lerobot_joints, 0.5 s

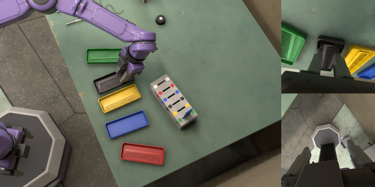R joints 139 37 72 118 98 104 -139, 357 -84 216, 0 0 -100, 0 -100 0, 94. L joints 103 34 58 56 95 112 11, 573 273 28, -34 -22 -91, 54 -84 0, 29. Torso joints 653. Camera 694 -160 1098, -4 33 -94, 99 15 1
{"right_j1.pos": 139.4, "right_j2.pos": 37.2, "right_j3.pos": 72.3, "right_j4.pos": 118.2, "right_j5.pos": 98.1, "right_j6.pos": 103.5, "right_j7.pos": -139.2, "right_grip.pos": 100, "left_j1.pos": 102.9, "left_j2.pos": 33.7, "left_j3.pos": 57.7, "left_j4.pos": 56.4, "left_j5.pos": 94.7, "left_j6.pos": 111.9, "left_j7.pos": 10.7, "left_grip.pos": 31, "t1.pos": 652.8}

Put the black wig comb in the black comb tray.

{"right_j1.pos": 139.4, "right_j2.pos": 37.2, "right_j3.pos": 72.3, "right_j4.pos": 118.2, "right_j5.pos": 98.1, "right_j6.pos": 103.5, "right_j7.pos": -139.2, "right_grip.pos": 100, "left_j1.pos": 102.2, "left_j2.pos": 33.6, "left_j3.pos": 57.8, "left_j4.pos": 56.2, "left_j5.pos": 94.8, "left_j6.pos": 111.1, "left_j7.pos": 10.9, "left_grip.pos": 42, "t1.pos": 652.8}
